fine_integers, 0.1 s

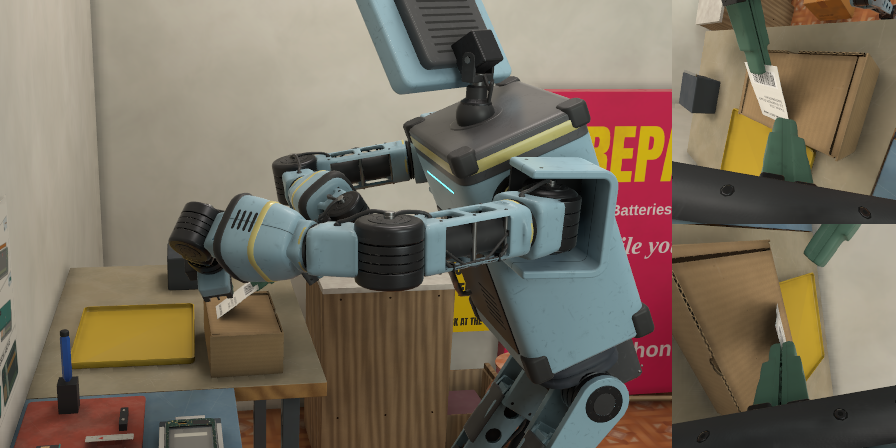R 493 14 134, 82 0 -57, 57 1 82, 0. L 555 93 155, -24 -68 -69, -2 72 -70, 0. Base. Camera 639 1555 693, -18 -94 -28, -98 18 2
49295,1386,13428,16327,16488,8569,15,55532,9335,15453,-1137,-26933,10949,0,0,0,0

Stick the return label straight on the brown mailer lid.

48785,1398,12228,16327,16492,8569,0,55528,9343,15463,-1138,-26933,10951,0,-2,4,4
